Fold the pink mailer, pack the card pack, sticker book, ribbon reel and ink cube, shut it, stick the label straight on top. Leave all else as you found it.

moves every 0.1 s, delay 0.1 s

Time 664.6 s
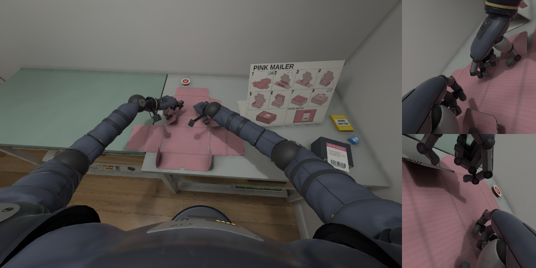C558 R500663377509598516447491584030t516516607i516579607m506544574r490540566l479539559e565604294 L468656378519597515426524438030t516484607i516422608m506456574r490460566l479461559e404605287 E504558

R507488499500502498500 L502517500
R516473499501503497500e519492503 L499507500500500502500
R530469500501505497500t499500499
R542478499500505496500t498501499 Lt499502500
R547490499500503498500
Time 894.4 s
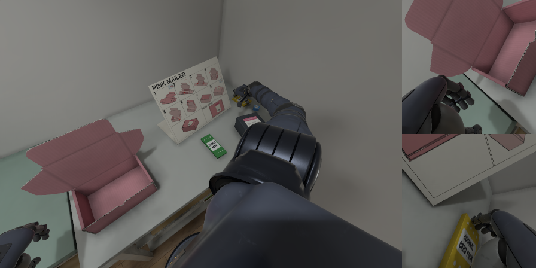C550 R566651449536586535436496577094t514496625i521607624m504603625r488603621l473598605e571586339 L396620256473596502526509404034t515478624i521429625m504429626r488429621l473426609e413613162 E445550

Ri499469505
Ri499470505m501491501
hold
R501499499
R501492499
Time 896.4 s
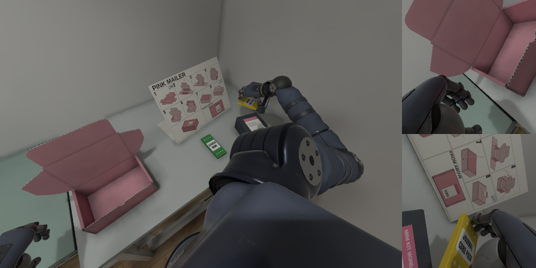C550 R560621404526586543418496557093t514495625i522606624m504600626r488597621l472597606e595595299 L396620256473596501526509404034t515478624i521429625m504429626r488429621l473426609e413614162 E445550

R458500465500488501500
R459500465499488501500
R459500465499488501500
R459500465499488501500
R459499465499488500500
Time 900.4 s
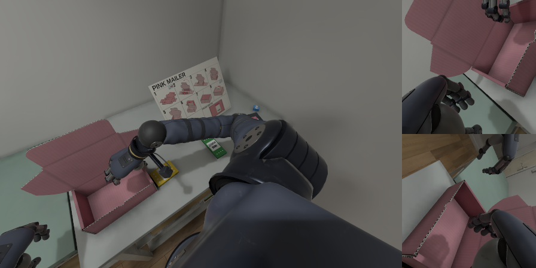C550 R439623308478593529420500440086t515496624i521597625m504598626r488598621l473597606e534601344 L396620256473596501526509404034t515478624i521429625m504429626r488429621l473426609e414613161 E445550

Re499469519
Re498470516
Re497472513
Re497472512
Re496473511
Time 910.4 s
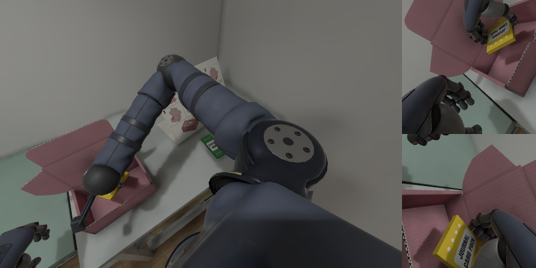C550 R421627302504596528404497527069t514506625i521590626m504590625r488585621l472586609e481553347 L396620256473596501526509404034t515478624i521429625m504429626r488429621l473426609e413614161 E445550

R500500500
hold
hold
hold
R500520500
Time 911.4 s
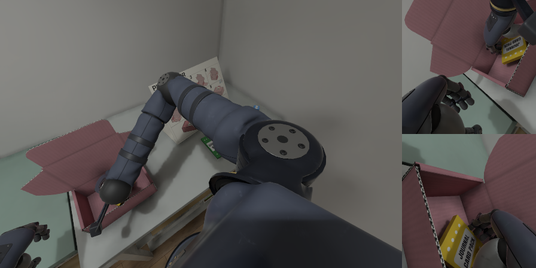C550 R421647302505596527404497527069t514506625i521590626m504590625r488585621l472586609e480563345 L396620256473596501526509404034t515478624i521429625m504429626r488429621l473426609e414614161 E445550

R500511500t500509500i500495500m500497500
Rt500499500i500501500m500501500r500501500l500501500
Rt501498500i500502500m500502500r500503500l500502500
R501502500t501497500i500503500m500503500r500504500l500503500
Rt501496500i500503500m500503500r500505500l500504499
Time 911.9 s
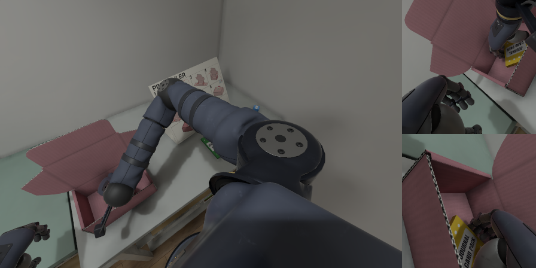C550 R420650302505596528404497527074t513504624i521593625m504593625r488587621l472588609e479567344 L396621256473596502526509404034t515478624i521429625m504429626r488429621l473426609e414614162 E445550

Rt502490500i500507500m500507500r500511500l500509496
Rt503488500i500505500m500505500
Rt503489499i500501500m500501500
Rt504494499
Rt502499500m500499500
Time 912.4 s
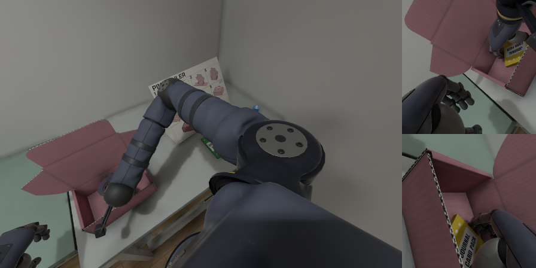C550 R420651302505596528404497527091t514492624i522599625m504599625r488598621l473594607e479567344 L396620256473596501526509404034t515478624i521429625m504429626r488429621l473426609e414614161 E445550

Rt501512502i499494501m500498500
Rt501521503i499490502m500496500
Rt501522502i499490501m500495500
Rt502516501
Rt502508500i500498500r500493500l500498501
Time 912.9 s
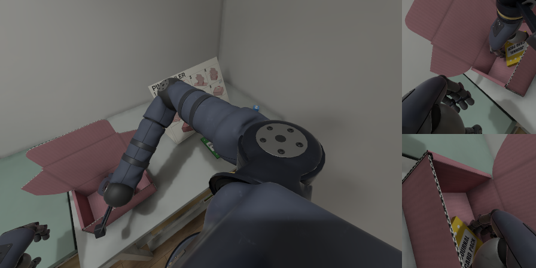C550 R421650302505596527404497527074t513503626i520591627m504594625r488598621l473595607e479567344 L396620256473596502526509404034t515478624i521429625m504429626r488429621l473426609e413614162 E445550

Rt502504500i500499500r500492500
R499500501t502501500i501500500r500493500l500498501
R499487501t502499500i501501500m500501500
R499470501t502498500l500498501e502481505
R500456501t501496499i500502499e504470508
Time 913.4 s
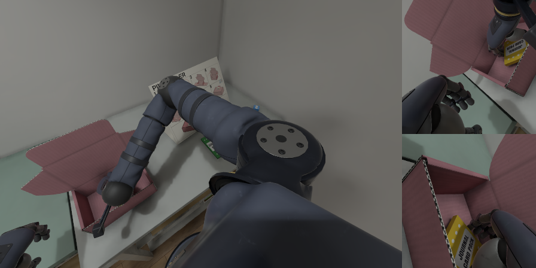C550 R421646301505596527404497527075t514502625i521592626m504593625r488590621l473592608e480566344 L396621256473596501526509404034t515478624i521429625m504429626r488429621l473426609e414614161 E445550

R502451501t500498499i500501499r500504500l499503499e505467507
R509455503500505501500t500507500i500497500m500498500
R518464507499511501500t500502500i500499500m500499500
R525477510499515502500t500498500i500501500
R528488512500518502500m500501500
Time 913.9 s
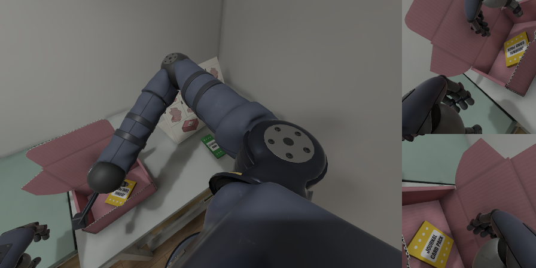C550 R426624304505596526407495537073t515504625i521591626m504593625r488594621l472594607e484552349 L396620256473596502526509404034t515478624i521429625m504429626r488429621l473426609e414614162 E445550

R529494512500519501500e508501505
R527496512500518501500e507500504
R525497511501518499500
R524498510501518497500
R523498510501518497500e500497501
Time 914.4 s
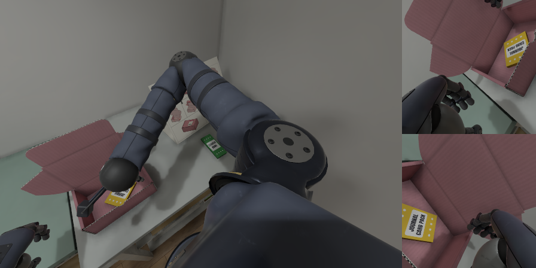C550 R441620310512596523425494566078t515500625i521593626m504593625r488594621l472594607e489552351 L396620256473596501526509404034t515478624i521429625m504429626r488429621l473426609e413614162 E445550

R522498511501518497500e499489499 Le500499500
R522499512501518498500e500487499
R523500512501518498500e502489500
R523500514502518499500e503489500
R523501515502518499500e506488503
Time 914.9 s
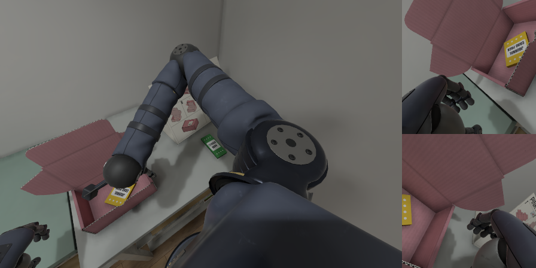C550 R454620316523596519451495587078t515500625i521593626m504593625r488594621l472595607e490548352 L396620256473596501526509404034t515478624i521429625m504429626r488429621l473426609e413614162 E445550

R523502516502518500500e507484503
R523502517502519501500e507482501
R523503517501519501500e511485503
R523503517501518501500e516494506
R524503517501518501500
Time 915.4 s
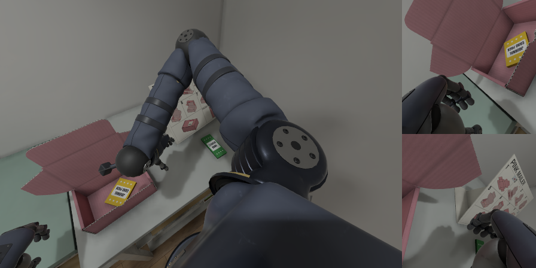C550 R468621326527596512488491599078t515500625i521593626m504593625r488594621l472595607e497540354 L396620256473596502526509404034t515478624i521429625m504429626r488429621l473426609e414614162 E445550

R525503518501518501500
R525503518501518502500
R525503518501517502500
R525503518501517503500
R525503518501518503500
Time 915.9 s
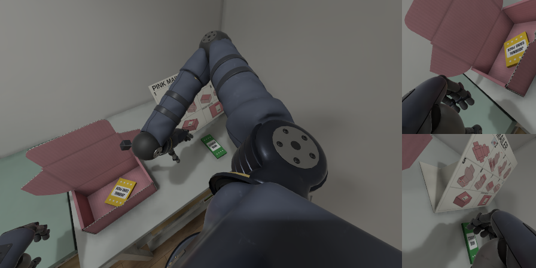C550 R481623334526596505519490598078t515500625i521593626m504593625r488594621l472595607e510543358 L396620256473596502526509404034t515478624i521429625m504429626r488429621l473426609e414614161 E445550

R526503519501518503500
R527503519501517504500
R527503519502517505500
R527503519502517505500
R528504519502517505500
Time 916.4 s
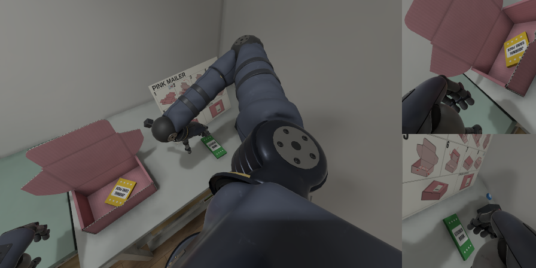C550 R495625345519598499551491586078t515500625i521593626m504593625r488594621l472595607e532546360 L396620256473596502526509404034t515478624i521429625m504429626r488429621l473426609e413614161 E445550

R528505518502517506500
R528508518503516508500
R528512518504515508500e546516486 Le500500501
R528521518504516507500e537515485
R526527517503516505500e525509489
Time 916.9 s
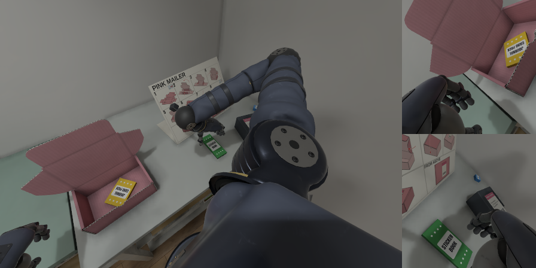C550 R509630355505600500575496566078t515500625i521593626m504593625r488594621l472595607e557552355 L396620256473596501526509404034t515478624i521429625m504429626r488429621l473426609e413614161 E445550

R515519511501510502500e512505494
Re503502498
hold
hold
R500520500
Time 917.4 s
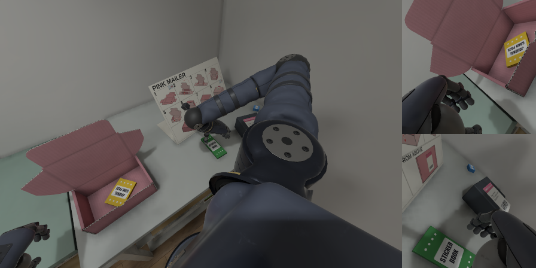C550 R515637359502600501583498556078t515500625i521593626m504593625r488594621l472595607e564555352 L396621256473596502526509404034t515478624i521429625m504429626r488429621l473426609e414614161 E445550

R499538501500499500500
R499538501
R499526500
R500513499
hold
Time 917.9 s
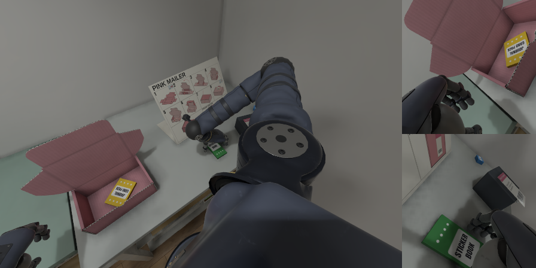C550 R514651359502600501582498557078t514500625i521593626m504593625r488594621l472595607e556558355 L396621256473596501526509404034t515478624i521429625m504429626r488429621l473426609e414614161 E445550

Rt500507500i500492500m500492500r500491500l500492502
Rt500511500i500489500m500488500r500488500l500489502
Ri500489500m500488500r500488500l500488501
Rt500512500i500490500m500488500r500495500l500495500
Rt500512500i500495500m500495500r500495500l500496500
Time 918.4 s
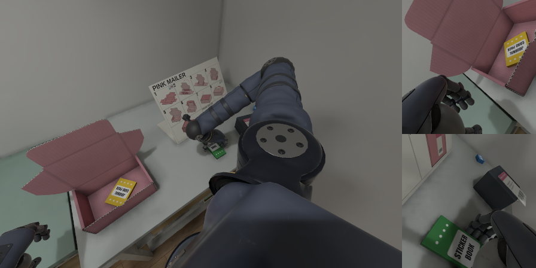C550 R514651359501600501582499557060t515505624i521580626m504580625r488581621l472581609e556558356 L396621256473596502526509404034t515478624i521429625m504429626r488429621l473426609e414614162 E445550

Rt500512500i500496500m500496500r500496500l500497500
Rt500506500i500496499r500492500l500494500
Rt501518499i499489498m500495499
Rt502532495i499484497m500492498r500497500
Rt503537494i499483497m500492498r500496499
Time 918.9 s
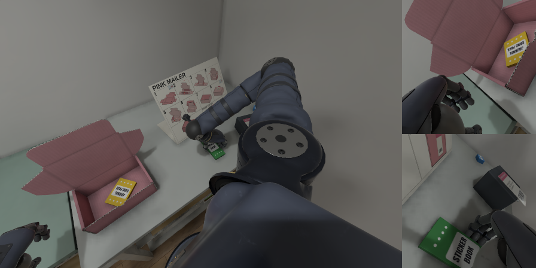C550 R514651359501600501582499557054t515507624i521576625m504576625r488575622l472575609e556558356 L396621256473596502526509404034t515478624i521429625m504429626r488429621l473426609e414614162 E445550

R502503501t503538492i500482496m500491498l500498500
R502503501501500499500i500481496m500490498l500496500
hold
Rt502535493i500482496
Rt501532495i500483497m501491498
R502499501t501527496i500486497m501493498r500497500
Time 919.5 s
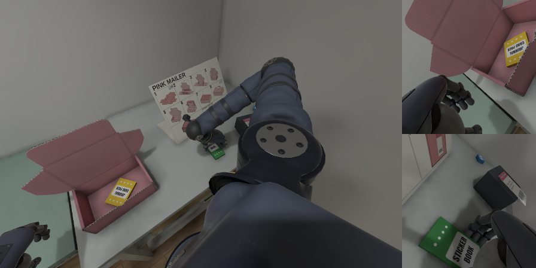C550 R514651359500600501582499557052t515508624i521575625m504576625r488575621l472571609e556558356 L396621256473596502526509404034t515478624i521429625m504429626r488429621l473426609e414614162 E445550

R502493501t500524497i499488498m500494499r500498500
R497479499500499499500t500522498i499489498m500494499
R491461494500496500500t500520498
R485453488499494499500t500521498
R479454484498492497500t500525497i500487498m500493498
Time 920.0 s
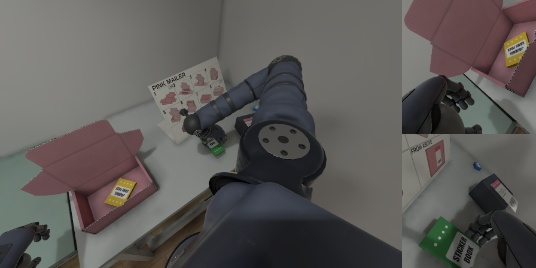C550 R512640357501600501580499560053t515508624i521576625m504576626r487576622l472571609e559556354 L396620256473596501526509404034t515478624i521429625m504429626r488429621l473426609e413614161 E445550

R472460482497490496500t500526497i500486498r500497499
R466467478495489495500t500527496m500492498
R462476474495487494500
R459486472497484496500t500526496
R458494471498482498500t500525497e440489508 Le500501500
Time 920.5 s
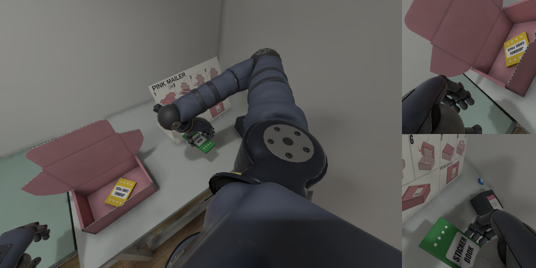C550 R495622345510599496565497576052t515509624i521576626m504576625r487576621l472571609e546553359 L396620256473596501526509404034t515478624i521429625m504429626r488429621l473426609e414614161 E445550

R460497471499481499500e436480502
R462497472500482500500e440482497
R463498473500482501500e447483494
R464498474500482502500e452486491
R466498475500482503500e458491489
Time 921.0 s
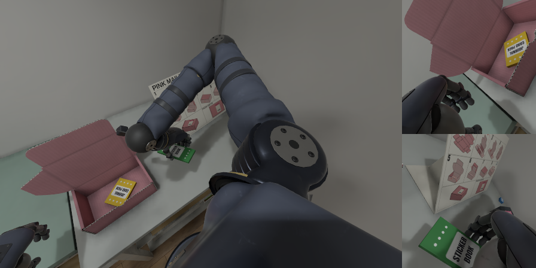C550 R474620330512599499535497594052t515508624i521576626m504576625r487576621l472571609e514545359 L396620256473596501526509404034t515478624i521429625m504429626r488429621l473426609e414614162 E445550

R467499475500482504500
R467499476499482504500
R468499478499483505500
R469501480500483506500
R467502480500482505500
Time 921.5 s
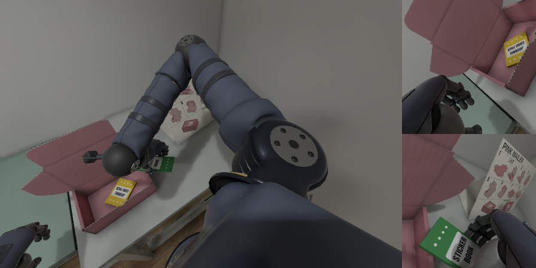C550 R455620317504600502503498600052t515508624i521576626m504576625r487576621l472571609e494543353 L396621256473596501526509404034t515478624i521429625m504429626r488429621l473426609e414614161 E445550

R462504480499482503500t499524497i500487497m501493498r501498500e476498487
R458506481499482502500e474499483
R456507481500482501500e475500484
R455507481500482501500t500526497m500492498e476503483
R455508481500482501500e479508485
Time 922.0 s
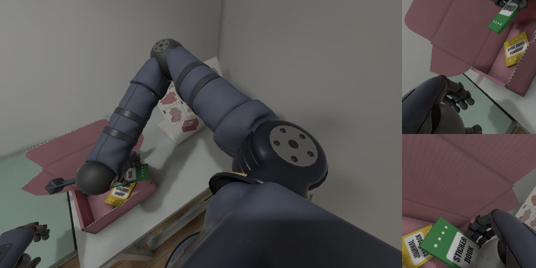C550 R433623306500600502469498595053t514508624i521576625m504576625r488576622l472571609e480543345 L396620256473596501526509404034t515478624i521429625m504429626r488429621l473426609e414614162 E445550

R465506486500486501500t501527496i499486497r500497499e486509490
R484503494
R497501499t502528496m500491498
R501500500499500500500
hold
